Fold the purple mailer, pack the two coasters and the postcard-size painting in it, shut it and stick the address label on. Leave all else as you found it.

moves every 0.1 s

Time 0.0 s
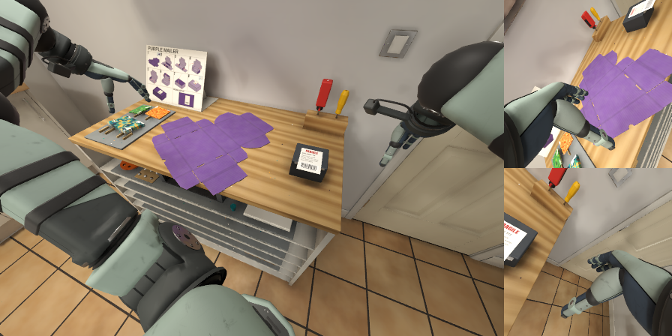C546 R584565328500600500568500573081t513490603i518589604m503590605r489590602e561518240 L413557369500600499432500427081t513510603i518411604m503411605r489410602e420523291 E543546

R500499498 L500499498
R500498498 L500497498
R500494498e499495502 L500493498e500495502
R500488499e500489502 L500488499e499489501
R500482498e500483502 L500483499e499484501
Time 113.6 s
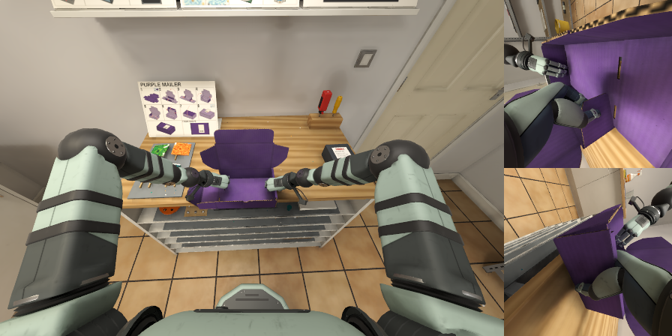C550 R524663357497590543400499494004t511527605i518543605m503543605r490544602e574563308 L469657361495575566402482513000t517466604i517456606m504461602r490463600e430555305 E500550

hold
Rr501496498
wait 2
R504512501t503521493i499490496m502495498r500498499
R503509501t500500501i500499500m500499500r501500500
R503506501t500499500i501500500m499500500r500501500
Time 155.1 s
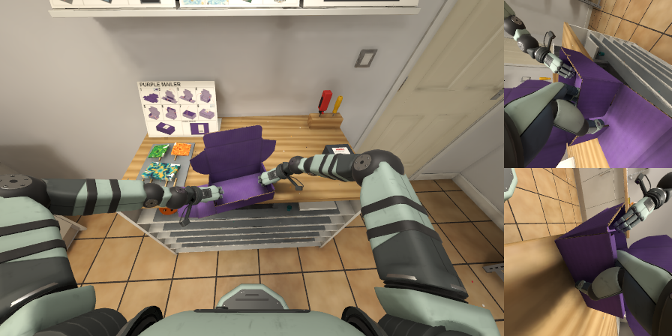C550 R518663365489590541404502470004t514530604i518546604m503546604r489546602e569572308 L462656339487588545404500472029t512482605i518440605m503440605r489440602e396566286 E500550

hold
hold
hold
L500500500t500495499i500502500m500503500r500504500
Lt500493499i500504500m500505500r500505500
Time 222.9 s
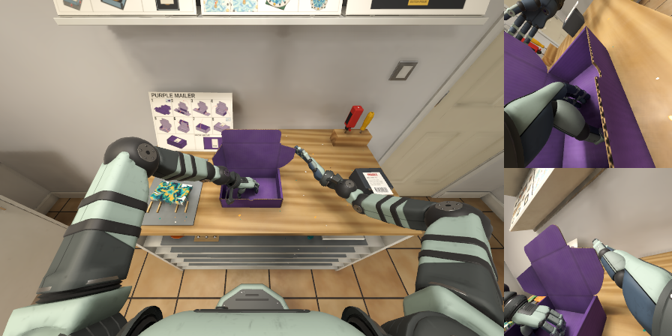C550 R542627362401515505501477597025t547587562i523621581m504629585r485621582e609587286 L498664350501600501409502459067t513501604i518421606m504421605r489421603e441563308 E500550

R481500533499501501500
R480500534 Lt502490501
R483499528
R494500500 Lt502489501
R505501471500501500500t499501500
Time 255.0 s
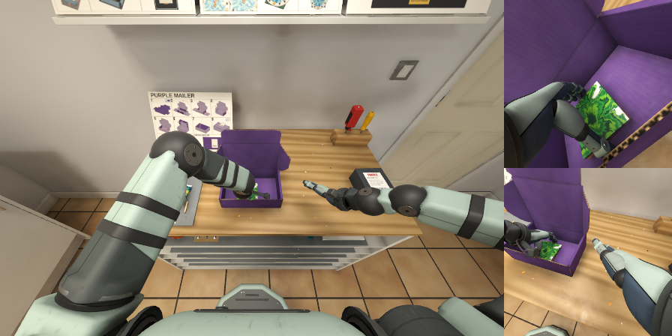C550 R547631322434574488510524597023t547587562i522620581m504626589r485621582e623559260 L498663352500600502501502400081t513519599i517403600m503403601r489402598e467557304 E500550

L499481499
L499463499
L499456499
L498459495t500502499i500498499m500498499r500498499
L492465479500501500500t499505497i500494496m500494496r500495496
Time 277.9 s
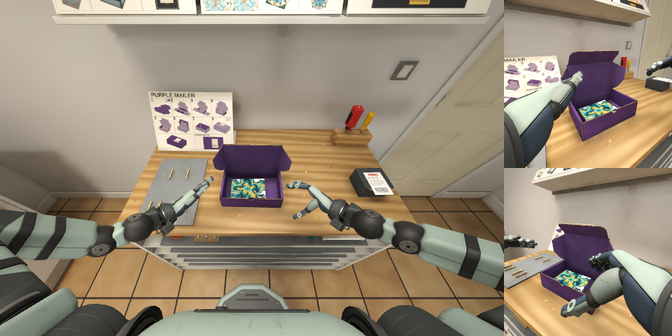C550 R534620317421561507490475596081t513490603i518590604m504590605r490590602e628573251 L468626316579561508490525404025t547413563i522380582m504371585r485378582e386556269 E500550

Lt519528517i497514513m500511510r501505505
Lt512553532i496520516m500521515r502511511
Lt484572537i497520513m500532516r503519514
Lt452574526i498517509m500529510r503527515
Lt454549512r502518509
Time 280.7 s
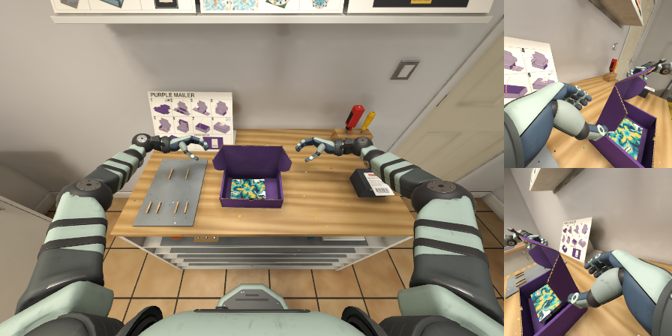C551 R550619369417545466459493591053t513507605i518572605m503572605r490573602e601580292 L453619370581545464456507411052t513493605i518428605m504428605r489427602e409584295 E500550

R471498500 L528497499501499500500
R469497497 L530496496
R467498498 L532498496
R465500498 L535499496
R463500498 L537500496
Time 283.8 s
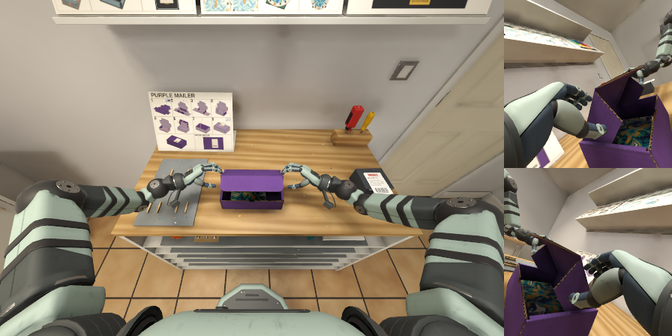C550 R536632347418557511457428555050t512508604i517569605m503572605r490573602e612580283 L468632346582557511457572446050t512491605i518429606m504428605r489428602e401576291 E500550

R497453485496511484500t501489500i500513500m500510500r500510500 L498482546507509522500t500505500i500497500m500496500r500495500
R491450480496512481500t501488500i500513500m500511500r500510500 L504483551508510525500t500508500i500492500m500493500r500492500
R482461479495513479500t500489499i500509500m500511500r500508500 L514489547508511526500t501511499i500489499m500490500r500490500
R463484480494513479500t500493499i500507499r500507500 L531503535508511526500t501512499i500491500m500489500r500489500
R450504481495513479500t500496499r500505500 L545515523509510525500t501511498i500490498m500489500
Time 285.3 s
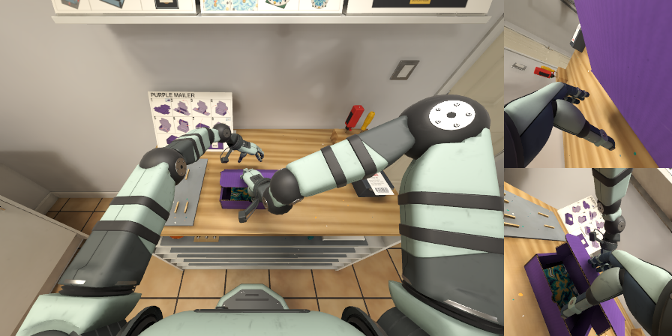C550 R499620328489597523459475588081t513489603i518589604m504591605r489590602e566537298 L501641378504598518400505492081t513511603i518415605m504410605r489410602e453571308 E500550

R498499509502501501500 L499510494
R497499513504501501500 L499516492
R497498513504501502500 L500517491500501500500
R498500511499501500500 L500515491
R499504509493501497500 L500514489
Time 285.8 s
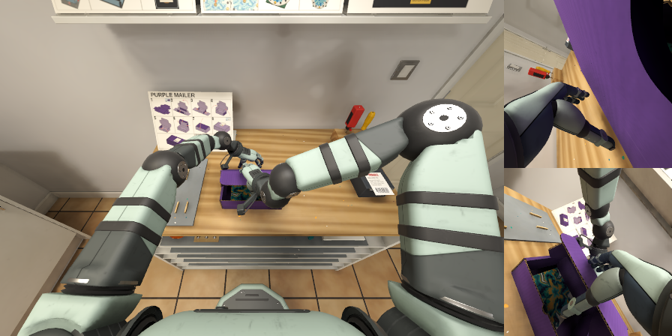C550 R498620334489596525461472588081t513489603i518589604m504589605r489590602e567539299 L501648375504598518400505494081t513511603i518415605m504410605r489410602e454573308 E500550

R499507506488500495500m499500500 L500510490
R498507505486500494500
R499507504493500497500 Li500496499
R500508501504500501500 Lt502500500i501495498
R501509498510500504500 Li501495498
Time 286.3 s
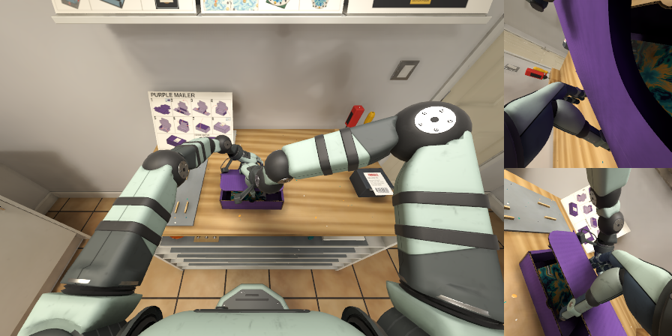C550 R498624337495599511460487591081t513487602i517590604m503589605r489590602e566541300 L501651374504598517400505494081t511510603i517414605m504410605r489410602e454573308 E500550

R501510497511500505500t499503501 Lt503500500i501495498
R501511498511500505500t499504501i500498501
R501511500509500504500e506519507 Lt504501500i502494498
R501511501508500503500t499504501i500497501e507520507
R501511502508500503500i501496501e506516505
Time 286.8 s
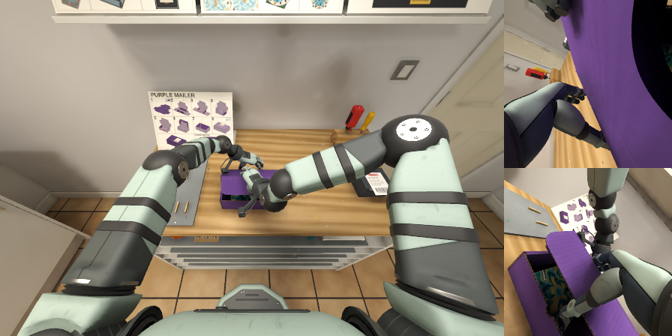C550 R498630338486594531462466586081t514488603i517591603m503589605r489590602e567548303 L501651374504598518400505494081t511510603i518409604m504410605r489410602e454573308 E500550

R501514504507500503500t498504501i501496502 L500501497t504501500
R501518508505500502500i501495502
R502520513501500500500i500494502 Li501500500
R501519517497500498500t497505501m501499500 Lt505500500i501501500
R501515514496499498500i500492503
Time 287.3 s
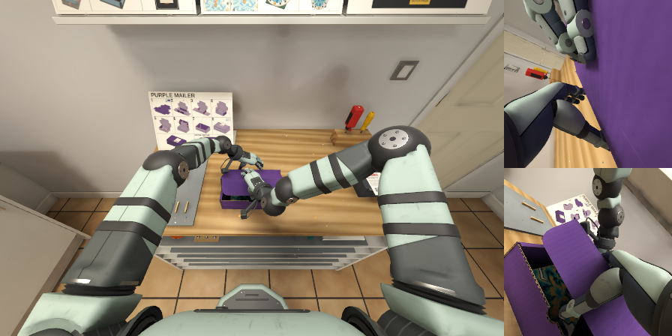C550 R498638344484592536463460584081t514488602i518593603m503591605r489590602e567555306 L501651374504598518400505494081t511511603i518409603m504410605r489410602e454573308 E500550

R501508506t496506501i500491503 Lt505500500i501501501
Rt496506501i500490503m500498501 Lt505501500
R501502499499500499500t496506501i500489503 Li500501501
Rm500497501
Rt497505501i500488504
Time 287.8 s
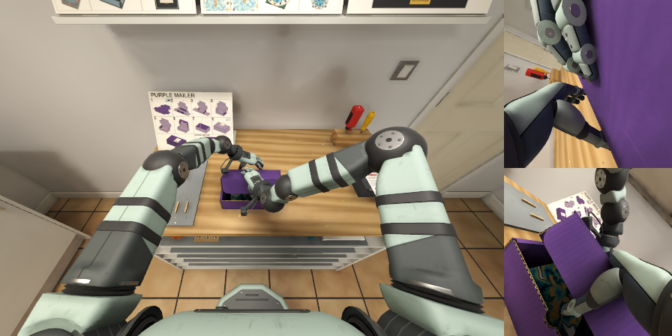C550 R498639346484592535463461584081t513491603i518592603m504591605r489590602e567555306 L501651374504598518400505494081t512511603i518409604m504410605r489410602e454573308 E500550

Rt497506501i500488504 Li500502501
Ri500487504 Lt505500500
Rt497505501m500497501 Lt506499500i500502501
Rt497503501i500486504
Rt497502500i500485504
Ri500484504 Lt505500500
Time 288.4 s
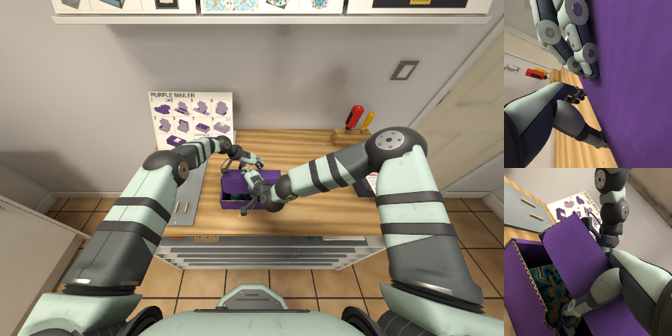C550 R498639346484592536463461584081t512491603i518591604m504589606r489590602e567555306 L501651374504598518400505495081t513509603i517411604m504410605r489410602e454573308 E500550

Ri500484504 Lt505499500
Li501501500
R501504497497499498500
R501505496495499497500 Lt505499500i501500500
R501506495494499497500t498503501 Lt505499500
R500506495493498497500i500484504m500498500 Lt506499500
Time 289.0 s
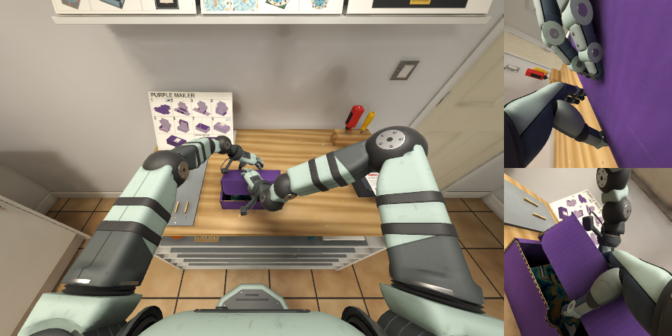C550 R498640345485594532462465585081t513490603i518591604m503590606r489590602e567555306 L501651374504598518400505494081t514507603i518411604m504410605r489410602e454573308 E500550

R500507497491498495500
R499507498489499494500t498505501 Lt505499500i501500500
R499507499488499494500m500501500
R500506500488500494500 Li501499500
R500505500492500495500
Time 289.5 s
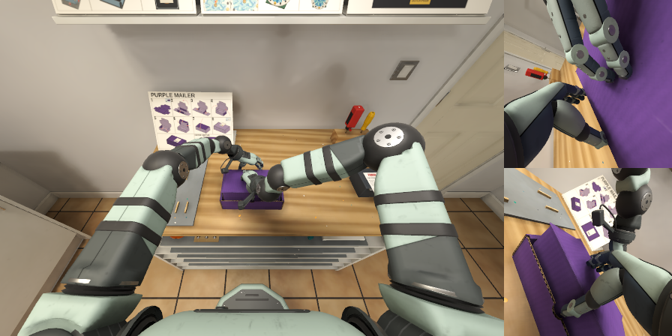C550 R497642344492599515459483589081t513490603i518582606m503589606r489590602e564553306 L501651374504598518400505494081t513506603i518411604m504410605r489410602e454573308 E500550

R501504500496500497500t497504500 Lt505500500
R500505499496503498500 Lt505500500
R498506498494506497500i500493501
R497506497493508496500t497504501
R496506496493509497500t497504501i499495501 Lt504500500i500501500
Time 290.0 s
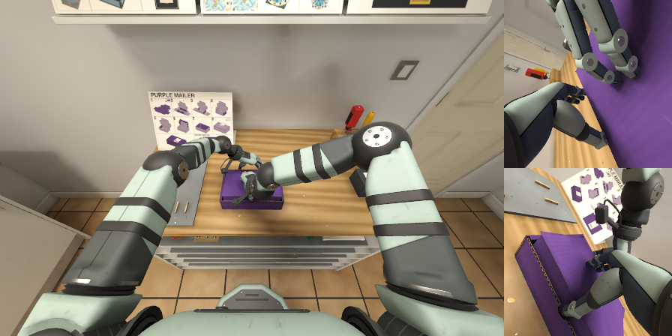C550 R496643343497600508467491594081t511491603i518580606m503589605r489590602e559553306 L501651374504598518400505494081t514506603i518410604m504410605r489410602e454573308 E500550

R496506496494510497500e485507502
R496506496494510498500t499503501 L501500497500500500500
R496506496494509498500t501502500i500497500
R496506496495509498500t501500500 Lt503500500
R497505496496507499500t502496500i500499500 L500499500
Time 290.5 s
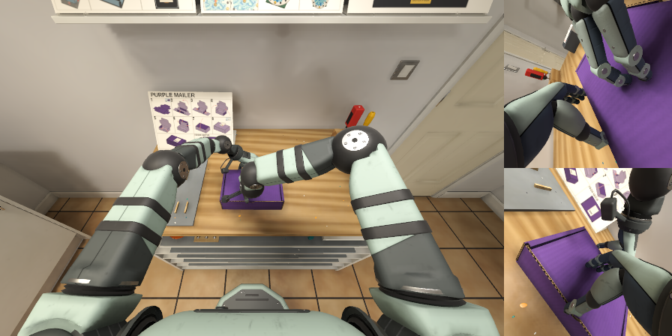C550 R494646342500600500483500599078t511494603i517578606m503591605r489590602e551555306 L501651374504598518400505495081t514506603i518412604m504410605r489410602e454573308 E500550

R499502497t502499501i500499501m500499500 L500497504i500501500
R506490496501498500500t501509501i501499500m500495500r500496500 L497484508
R514474496504494501500t501514501i501496499m500490501r500493500 L492466511t498499502i500502501m500501500r500501500
R522469494506493502500t500512500i500495498m500489500r500490500 L484462505501494497500t497490502i500507501m500504500r500504500
R528478489506493503500t500509500i500495499m500489500r500490500 L475470494501486494500t497487501i500511501m500508500r500508500
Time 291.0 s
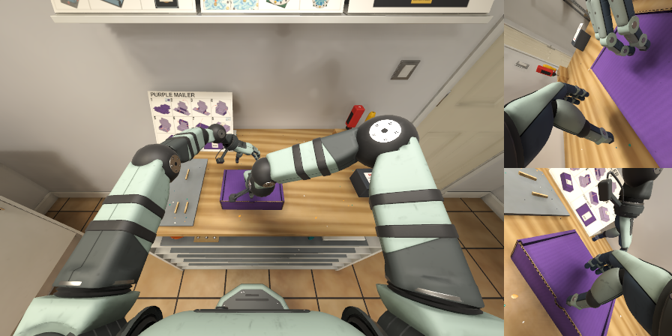C550 R501636340498600506477494597060t513505605i517574606m503580605r489581603e558549304 L495639378506598518401508488074t514501605i518417605m504413605r489413602e451569307 E500550

R533486486506494502500t500509500i500493500m500489500r500489500 L468475488501481492500i500512500m500510500r500510500
R539491485507493502500t500511500i500491500m500489500r500489500e552499489 L463476485501477491500t499492499i500511500m500511500r500511500
R544494483507492503500t500505500i500490500m500489500r500489500e565504482 L459477481500474490500t499492500i500511500m500511500r500511500
R547495482507492503500t500503500i500496500m500489500r500489500e572512474 L461481473500473490500t500490500i500511500m500511500r500511500
R547495482508493503500t500503500i500496500m500495500r500495500e577521463 L465486464501473490500t500496500i500505500m500511500r500511500
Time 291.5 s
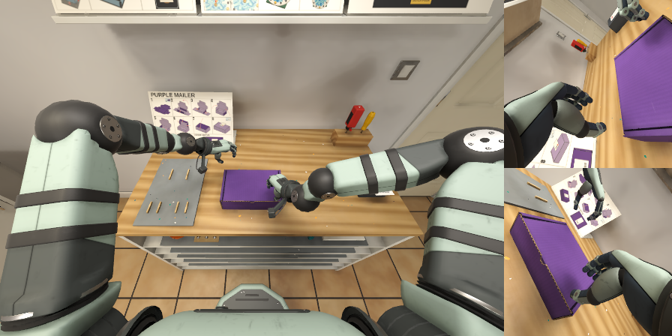C550 R523632332491598518464480591037t513514605i517563606m503564605r489564603e589548295 L475627368513596525420525446041t513486605i518435605m504430605r489430602e439540299 E500550

R548496481508492503500m500496500r500496500e579532449 L468490458501473490500t500497500i500505500m500511500r500511500
R548496482507492502500t500502499i500496499e575540435 L471494455500473490500t500497500i500504500m500505500r500505500
R548496483507492502500t501511497i500492498m500495499e564543422 L472496453500473490500i500503500m500504500r500504500
R544497485508492502500t500502500i500499500m500499500e545538422 L474497457501475491500t500497500i500503500
R527498491t500499500i500502500e522524451 L484499473500485494500t501488498i500508499m500505499
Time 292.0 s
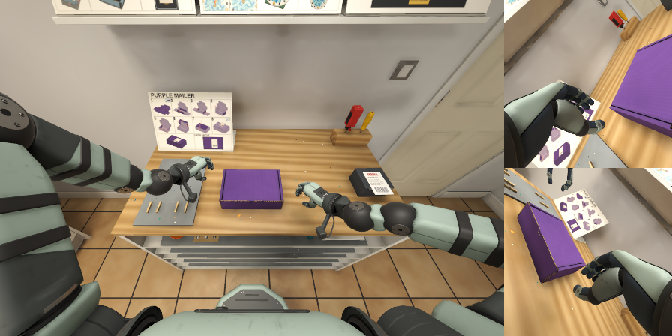C550 R547631325483594529454466582025t513521604i517558605m503560605r489562603e624567261 L459624346516593534459537417031t513482605i518440605m504439605r489438602e425527287 E500550

R508499497502498501500i500504501e506509483 L493501491500495498500t500498500i500501500m500501500
Re500500500 L497502501t500502500i500498500
hold
Rt500499501
hold
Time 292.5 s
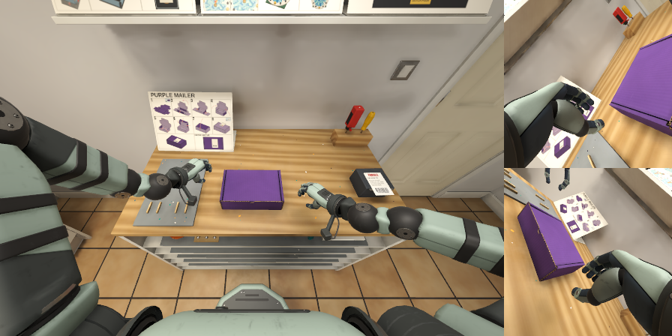C550 R548631324482594529453466581031t513517604i517561605m503561605r489562603e627570255 L459625345515593534461537416030t513482604i518439605m504439605r489439602e424527286 E500550

hold
R500498498
R501499499
hold
hold
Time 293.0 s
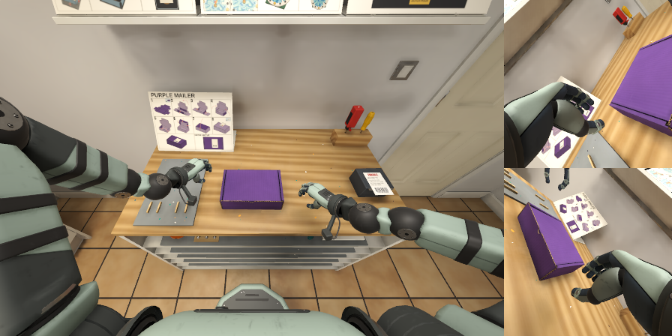C550 R548631324482594529453466581031t513517605i517561605m503561605r489562603e627570255 L459624345515593534461537416031t513482604i518439605m504439605r489439602e424527286 E500550

R499499498
hold
B500500496
B500500483
B500500465
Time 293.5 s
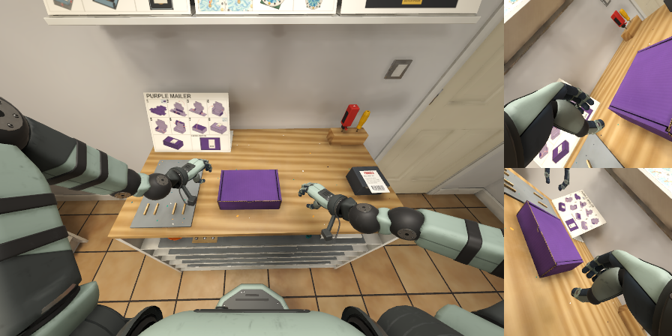C550 R548631324483594529453466581031t513517605i517561605m503561605r489562603e627570257 L459624345516593534461538416031t513482604i518439605m504439605r489439602e423527285 E500550

B501500450
B501500440
B501500436
B501500438
B501500446
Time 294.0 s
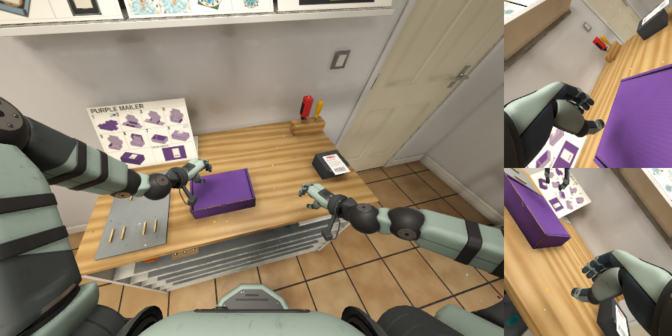C550 R548631324482594529453466581031t513517605i517561605m503561605r489562603e626570257 L459624345515593534461537416031t513482604i518439605m504439605r489439602e422527284 E500550

B500500460
B500500477
hold
hold
hold
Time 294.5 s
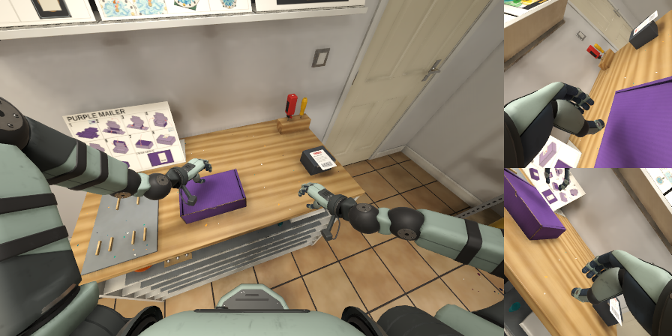C550 R548631324482594530453466581031t513517605i517561605m503561605r489562603e627570255 L459624345515593534461537416031t513482604i518439605m504439605r489439602e424527286 E500550

hold
hold
R515496514502500504500
R530493529504500508500
R536492535505500510500
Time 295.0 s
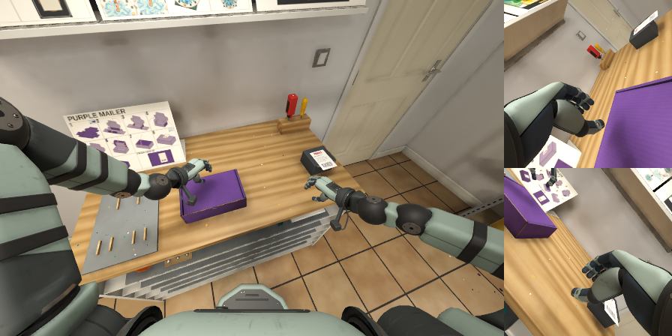C550 R556629333475591533456459580031t513517605i517561605m503561605r489562603e628572251 L459624345516593534461538416031t513482604i518439605m504439605r489439602e424527286 E500550

R536493535505499510500
R535497534505499509500
R535502534505500509500
R534506534505500509500
R534509534505500509500
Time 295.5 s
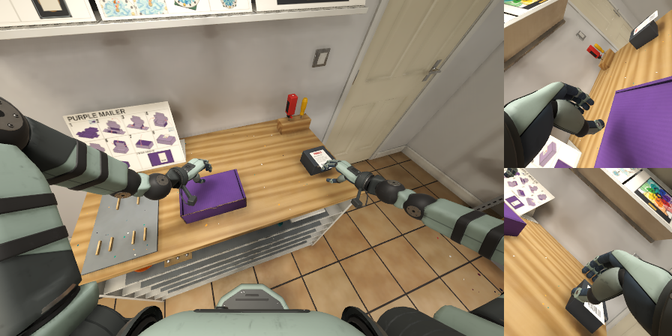C550 R573629351461583539462446576031t513517605i517561605m503561605r489562603e627572255 L459624345515593534461537416031t513482604i518439605m504439605r489439602e424527286 E500550

R535511534505500510500
R535511534505500510500
R532510532505500509500
R530509530505500508500
R520506520504501505500e484533520
